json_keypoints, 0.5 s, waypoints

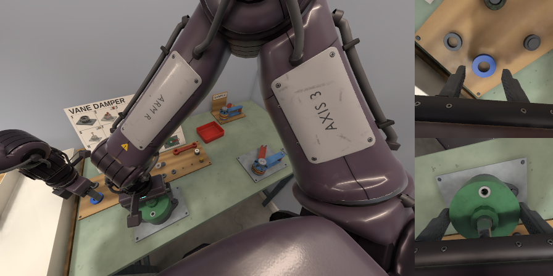R 349 56 90, -1 0 -100, 10 100 -1, 105. L 503 272 44, 0 -1 -100, -70 -72 1, 57. Base. Camera 128 -32 571, 62 -30 -72, -44 -90 0
{"right": {"points": [350.0, 57.0, 210.4, 343.1, -5.9, 90.7, 355.4, 118.6, 90.1]}, "left": {"points": [503.4, 272.7, 163.8, 476.3, 244.5, 44.0, 530.1, 299.6, 43.6]}, "base": [0.0, 0.0, 0.000]}

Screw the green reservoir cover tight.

{"right": {"points": [351.2, 56.2, 210.5, 338.5, -1.7, 90.7, 361.9, 113.5, 90.2]}, "left": {"points": [503.0, 271.7, 164.0, 475.9, 244.0, 44.0, 530.0, 298.8, 43.9]}, "base": [-0.5, 0.3, 0.001]}
